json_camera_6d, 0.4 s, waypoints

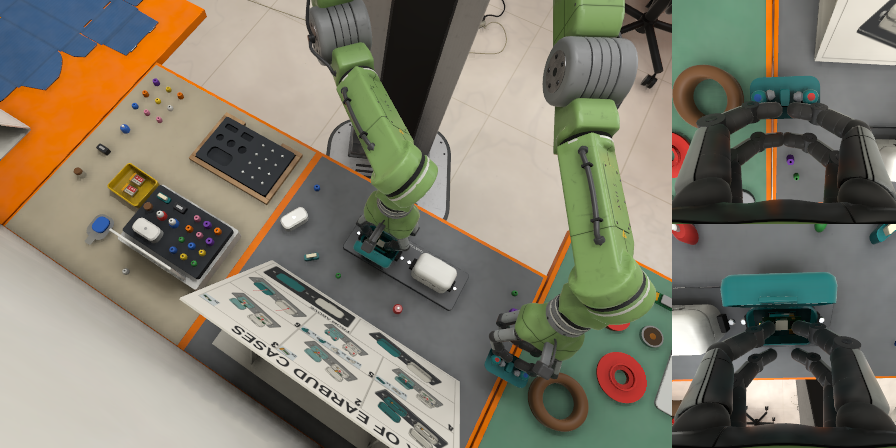R 97 18 861, 0 35 94, -85 -49 19, 18, tips 19 -17 146, 18 17 146, -18 16 146, -18 -17 147. L 307 224 759, -17 58 80, -85 -49 18, 4, tips 19 10 131, 18 -10 131, -18 -6 130, -18 6 130. Base. Camera 853, 0 -35 -94
{"right": {"position": [0.097, 0.018, 0.861], "rotation": [-0.527, 0.795, -0.301, -0.850, -0.493, 0.188], "gripper": 0.018, "thumb": [0.019, -0.017, 0.146], "index": [0.018, 0.017, 0.146], "middle": [-0.018, 0.016, 0.146], "ring": [-0.018, -0.017, 0.147]}, "left": {"position": [0.307, 0.224, 0.759], "rotation": [-0.499, 0.650, -0.574, -0.851, -0.494, 0.180], "gripper": 0.004, "thumb": [0.019, 0.010, 0.131], "index": [0.018, -0.010, 0.131], "middle": [-0.018, -0.006, 0.130], "ring": [-0.018, 0.006, 0.130]}, "base": [0.000, 0.000, 0.000]}

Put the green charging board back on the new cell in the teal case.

{"right": {"position": [0.098, 0.017, 0.858], "rotation": [-0.524, 0.797, -0.301, -0.852, -0.490, 0.186], "gripper": 0.018, "thumb": [0.019, -0.017, 0.147], "index": [0.018, 0.017, 0.146], "middle": [-0.018, 0.017, 0.146], "ring": [-0.018, -0.017, 0.147]}, "left": {"position": [0.307, 0.224, 0.759], "rotation": [-0.499, 0.650, -0.574, -0.851, -0.494, 0.181], "gripper": 0.000, "thumb": [0.019, 0.007, 0.129], "index": [0.021, -0.005, 0.128], "middle": [-0.018, -0.002, 0.128], "ring": [-0.018, 0.002, 0.127]}, "base": [0.000, 0.000, 0.000]}
